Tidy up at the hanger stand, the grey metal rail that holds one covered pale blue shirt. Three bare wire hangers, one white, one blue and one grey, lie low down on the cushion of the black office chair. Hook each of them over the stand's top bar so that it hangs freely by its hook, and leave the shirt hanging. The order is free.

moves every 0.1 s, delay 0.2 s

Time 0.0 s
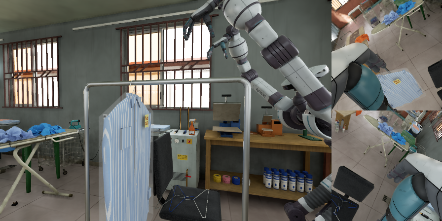C503 R608405606500600500404500527119t521486652i530630654m506630655e691440637 L544409488500600499596499473119t521514652i530370654m506370654e627444444

hold
Li499500500m500502500
Li497500500m500524498
Li494500500m500554482
Li493500499m502566454
Lm503547449
Lm502520464
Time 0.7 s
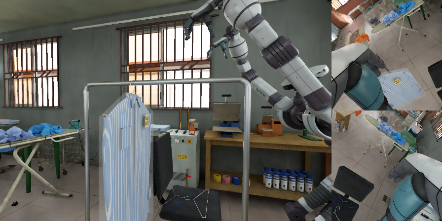C503 R608405606500600500404500527119t521486652i530630654m506630655e691440637 L544409488500600499596499473109t521514652i527370653m506399650e627444444

hold
Lm500502492
Lm500500494
R500500500 L500501501
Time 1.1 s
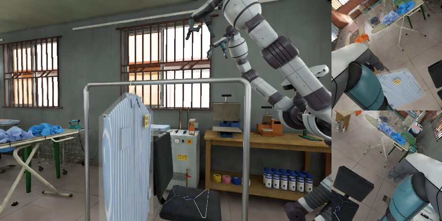C503 R608405606500600500404500527119t521486652i530630654m506630655e691440637 L544409488500600499596500473084t522514652i522374654m508446599e627444444

L499503503499500500500
L496507506497499501500
L493512511495498501500
L491517515493498501500
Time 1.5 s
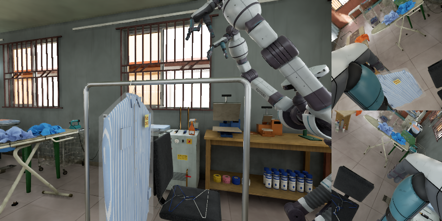C503 R608405606500600500404500527119t521486652i530630654m506630655e691440637 L544410488500600498596499474084t522514652i522374654m508446593e627444445

L490521520491498502500
L489527524489498503500
L488533527487498503500
L487538531486498504500
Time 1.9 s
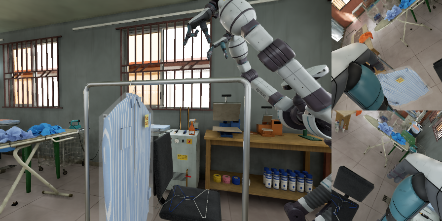C503 R608405606500600500404500527119t521486652i530630654m506630655e691440637 L541416494498599489597499476084t522514652i522374654m508446593e624447447

L487545535485499505500
L489551538484500505500
L491556541483501506500
L493562544483502507500e485524510
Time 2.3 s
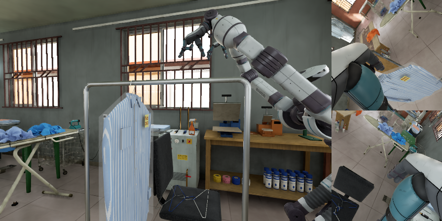C503 R608405606500600500404500527119t521486652i530630654m506630655e691440637 L535433506492594468598501479084t522514652i522374654m508446593e618455450

L497568545483504507500
L501573545484506507500
L503575546488508509500
L502569545495510512500
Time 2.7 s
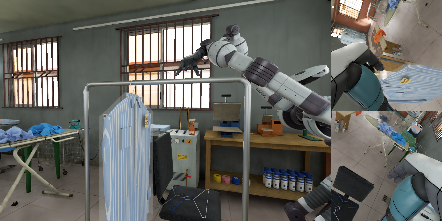C503 R608405606500600500404500527119t521486652i530630654m506630655e691440637 L532459524481582445597505475084t522514652i522374654m508446593e611466455

L501558542503511513500e485541498
L503546539509512513500e486545494
L507538537513513512500e488545492
L511532536515514511500e490546491
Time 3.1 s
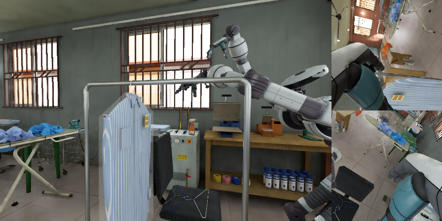C503 R608405607500600500404500527119t521486652i530630654m506630655e691440637 L532490546457571444589522459084t522514652i522374654m508446593e602487456

L516528534516514511500e492544489
L520524532516513510500e495541488
L523520528515513509500e497539489
L526520523514512507500e498540490
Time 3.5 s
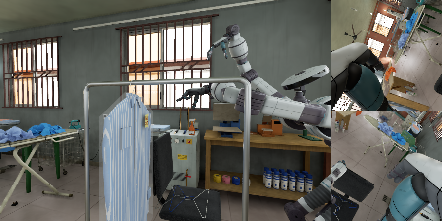C503 R608405606500600500404500527119t521486652i530630654m506630655e691440637 L536503561438572468576543451084t522514652i522374654m508446593e599502453

L526525516512511505500
L523533508509508503500
L519536501506505501500
L518543496503504499500e504528485
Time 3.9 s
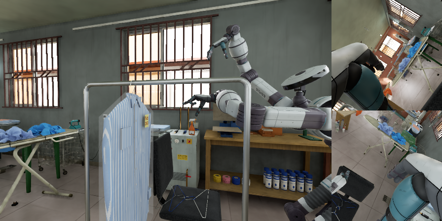C503 R608405607500600500404501527119t521486652i530630654m506630655e691440637 L547513572427568494561561449084t522514652i522375654m508446593e598519449

L517543493501502498500e505525485
L516540492500501498500e505521487
L513535493500501498500e504516489
L510529493500501498500e504515491
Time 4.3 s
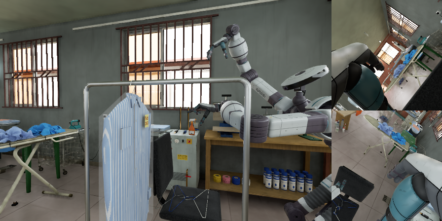C503 R608404606500600500404500527119t521486652i530630654m506630655e691439637 L557532571427568503558564450084t522514652i522375654m508446593e601534441

L508521494499500498500e503510494
L505513496e502506496
L503506499500500499500e501503499
hold
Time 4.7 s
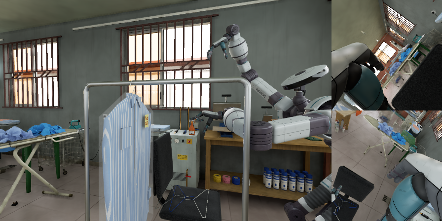C503 R608405606500600500404500527119t521486652i530630654m506630655e691440637 L561543569429570504559563449084t522514652i522375654m508446593e602538438

hold
hold
hold
Le502515503
Le504530506
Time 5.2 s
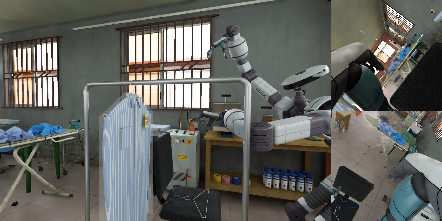C503 R608405606500600500404500527119t521486652i530630654m506630655e691440637 L561545568429571504559562449084t522514652i522375654m508446593e602539438

Le506537508
Le508540510
L500500500e510540512
Le511539513
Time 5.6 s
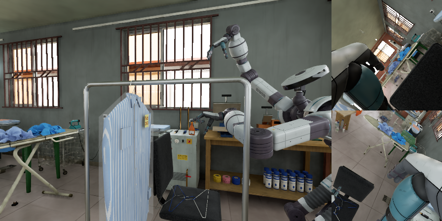C503 R608405606500600500404500527119t521486652i530630654m506630655e691440637 L561545568430571504560562449084t522514652i522375654m508446593e604549440

Le512537514
Le513537516
L500500501e514537518
Le515537520
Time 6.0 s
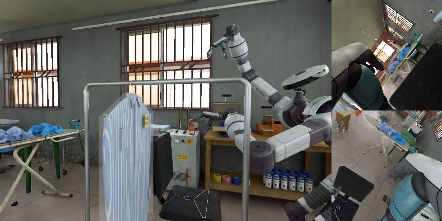C503 R608405606500600500404500527119t521486652i530630654m506630655e691440637 L562544568430571504560562449084t522514652i522375654m508446593e608566445

Le517535521
Le518534522
Le520533524
Le521532526
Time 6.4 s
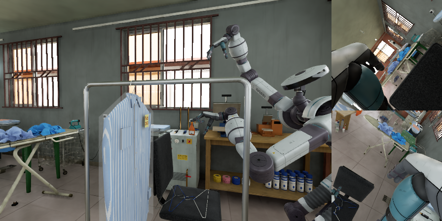C503 R608405606500600500404500527119t521486652i530630654m506630655e691440637 L561545568430571504560562449084t522514652i522375654m508446593e615581454

Le522530527
Le523529529
Le524527530
Le525525531
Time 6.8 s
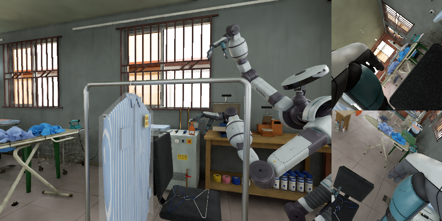C503 R608405606500600500404500527119t521486652i530630654m506630655e691440637 L561545568430571504560562449084t521514652i522375654m508446593e624595465

Le519517523
hold
hold
hold
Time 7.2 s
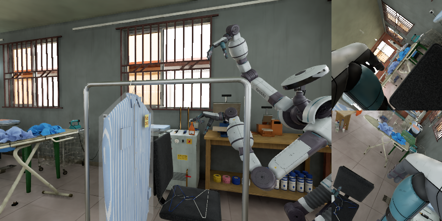C503 R608405606500600500404500527119t521486652i530630654m506630655e691440637 L562545568430571504560562449084t521514652i522375654m508446593e634605476

R499502500 L500502500e502504503
R499507501e500505500 L500506501e507512509
R498513501e499511501 L500513501e510520513
R498518501e498517502 L499518500e510525513
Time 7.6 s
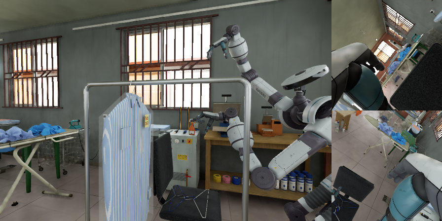C503 R608405606500600500404500527119t521486652i530630654m506630655e691441637 L561545568430571504560562449084t521514652i522375654m508446593e635608479

R497524501e496523504 L499523500e511529512
R492532502499500499500e493528507 L500527500e512531511
R488534504499500498500e491528505 L500526500e510529510
R487534504499500497500e491527503 L499523501e507527509
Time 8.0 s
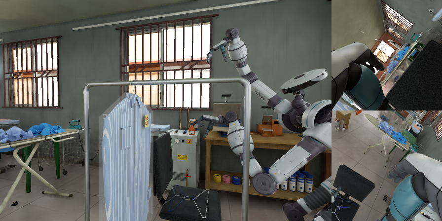C503 R606415607500600500404500527119t521486652i530630654m506630655e689451640 L561554568430571504560562449084t521514652i522375654m508446593e640620484

R488531503e491525502 L499521500e505525509
R489530502500500498500e491525502 L500521500e505525508
R490529503500500498500e491525502 L501520500500500500500e504524508
R489530503499500498500e491525502 L500521500e504524508
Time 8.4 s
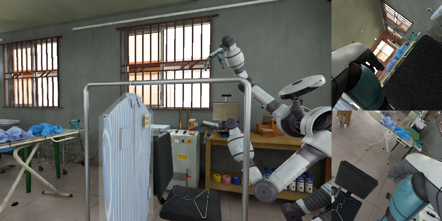C503 R601430608504600498404504527119t521486652i530630654m506630655e685462641 L561565568430571504560562449084t521514652i522375654m508446593e643632487

R488531504499500498500e491526503 L499521500e504524508
R488532504499500498500e490526503 L500521501e504524508
R488531503500500498500e490526502 L500520500e503524508
R488532503500500498500e490526502 L500520500e503524508
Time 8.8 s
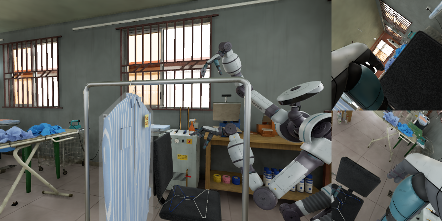C503 R597441609506600498404507527119t521486652i530630654m506630655e682471642 L561573568430571504560562449084t521514652i522375654m508446593e645640490

R488530502499500498500e491525501 L500519500e502523509
R488531503499500498500e490526502 L500519500e502524510
R487533504500500498500e489528502 L500520500e504525511
R487532504500500498500e489527502 L500518500e503524512
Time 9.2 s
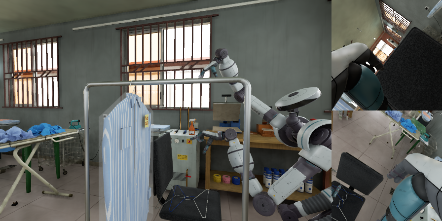C503 R591457611510599497404510527119t521486652i530630654m506630655e677485643 L561583569430571504560562449084t521514652i522375654m508446593e646653494

R490525503499500498500e491522499 L500513500e500521514
R495515501e495514498 L501506500500500501500e501515514
Le503507510
hold
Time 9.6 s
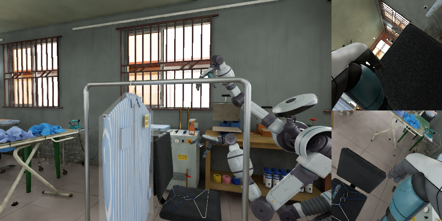C503 R586468612512599496405513527119t521486652i530630654m506630655e673493643 L561590569430571504560562449084t521514652i522375654m508446593e647660499

L501500499
hold
hold
L498506501500499498500t500498501i500503501e498499497
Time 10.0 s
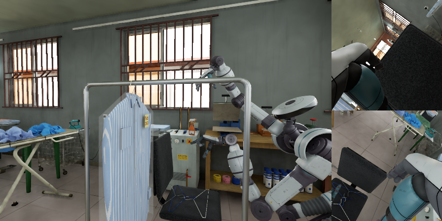C503 R587469612512599496405513527119t521486652i530630654m506630655e673495643 L562589568429570504559562449084t521514652i522375654m508446593e648662501

R500500500 L497511502500499496500t500495501i500506500e494498493
L495520503501498492500t500491501i500509500e488497485
L493528505501497489500t500489501i500509500e481494478
L491536506501496486500t500489501i500509500e476491473
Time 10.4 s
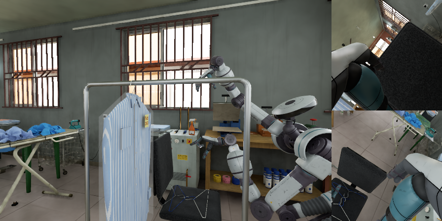C503 R586469612512599496405513527119t521486652i530630654m506630655e673495643 L561592569431573503561560449080t522512652i522378655m508446593e647662500

L490541506502495484500t500493499i500510500e474488471
L489543506502495483500t500496499i500511496e474486472
L489543507502495483500t499494499i500511490e474484474
L489543507502495483500t500491500i502510486e475482475
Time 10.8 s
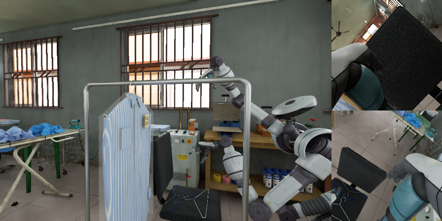C503 R586470612512599496405513527119t521486652i530630654m506630655e673495643 L558607571447584501575548455060t522499654i522391655m508446593e637658489

L488543506502495483500t500491498i502508485e475481477
L488543506502495483500t501490491i502508490e476480479
L489543507503495483500t502489484i502509496e478479481
L489542507503496484500t502490482i501510499e481480484
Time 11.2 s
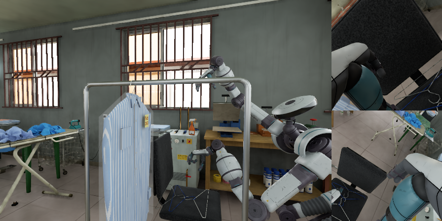C503 R586469612512599496405513527119t521486652i530630654m506630655e673495643 L554627574469595499588528462043t522490653i524406640m508446593e626651478

L489541507502497486500t501491488i501505500e491490495
L490540509501498489500t500491495i500505500e501500506
L491539511500499491500t500491499i500504500e505505512
L491537511500499494500t500493500e505505512
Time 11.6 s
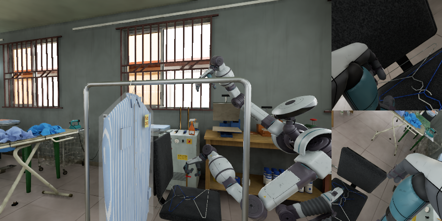C503 R586469612512599496405513527119t521486652i530630654m506630655e673495643 L550645577492600500595508469024t524476634i526417635m508446593e618643472

L491536513500500495500t500497500
L490536512499500496500t500498500
L491537513499500496500t500498500
L491537513499500496500t501500500
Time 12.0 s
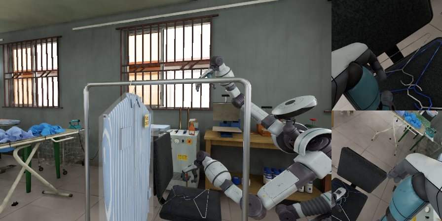C503 R586470612513599496405513527119t521486652i530630654m506630655e673495643 L547662582504600499596496471013t524467634i526421635m508446593e620645478

L491536512499500497500t501499499i501503499m500500499
L492531511500500497500t500499500i500500499m500500501
L493527509500500498500t500499500i500501500m500500501e500498511
L495519507500501499500t500498500i500499500
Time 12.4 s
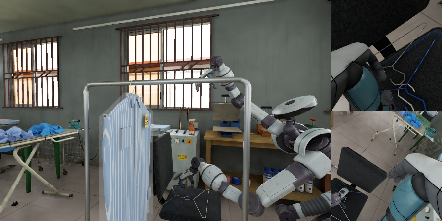C503 R586470612513599496405513527119t521486652i530630654m506630655e673495643 L543678587511599496595489471012t524465633i526421635m508446592e622645485

L497512504500501499500
L499505502500500500500i500499500
hold
L500500501
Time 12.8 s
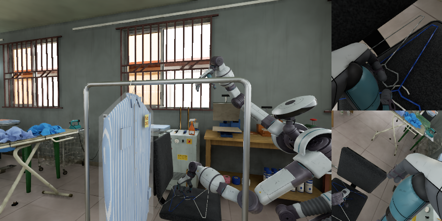C503 R586470612513599496405513527119t521486652i530630654m506630655e673495643 L541687590514599496594485471010t524463633i526421635m508446593e622644489

hold
hold
L499503500
L498507501
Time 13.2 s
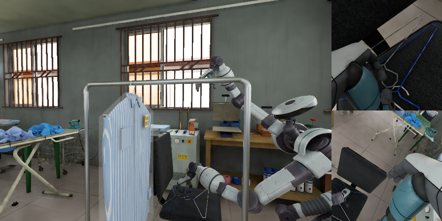C503 R586470612513599496405513527119t521486652i530630654m506630655e673495643 L541687590514599496595486471010t525463633i526421635m508446593e622644489

L497511502
L497514503
L499516502
L502514500
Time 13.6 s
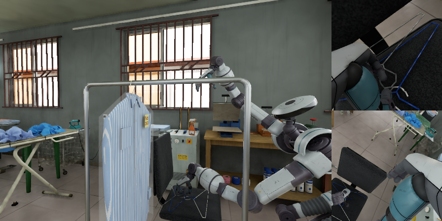C503 R586470612513599496405513527119t521486652i530630654m506630655e673495643 L540691591514599496595486471010t525463633i526421635m508446593e622644490

L507511497
L513507496
L517504495
L519502495
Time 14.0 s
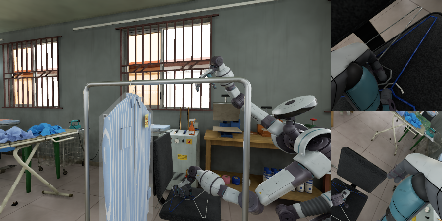C503 R586470612513599496405513527119t521486652i530630654m506630655e673495643 L542697591514599496595486471010t525463633i526421635m508446593e624646490

L520501494e507509487
L520500494e506508487
L520501494
L520501495
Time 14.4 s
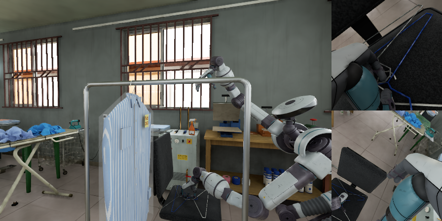C503 R586470612513599496405513527119t521486652i530630654m506630655e673495643 L551697588513599496595486471010t525463633i526421635m508446593e628652484

L520500494
L519500494
L517499495
L514498496
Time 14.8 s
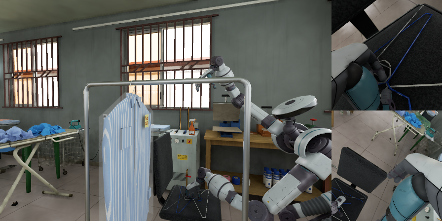C503 R586470612513599496405513527119t521486652i530630654m506630655e673495643 L559697586513599496595486471010t525463633i526421635m508446593e632655480

L508495498
L503492500
L497488503500498500500
L492486508500496501500
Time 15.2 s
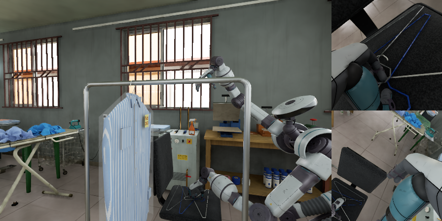C503 R586470612513599496405513527119t521486652i530630654m506630655e673495643 L564696584513599496595486471010t525463633i526421635m508446593e634658477

L488487513500493502500e491491518
L485490518500489503500
L482494523500485504500
L480496527500483504500
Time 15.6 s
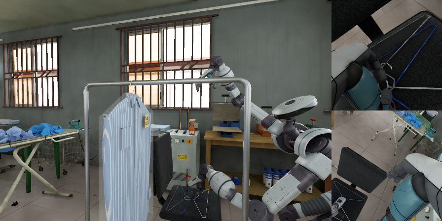C503 R586470612513599496405513527119t521486652i530630654m506630655e673495643 L560690588512599497597488479010t525463633i526421635m508446593e632656482

L479497528500482505500e493481540
L479498527500483506500e485474535
L481498524500484505500e483471530
L484498521500486504500e486473528
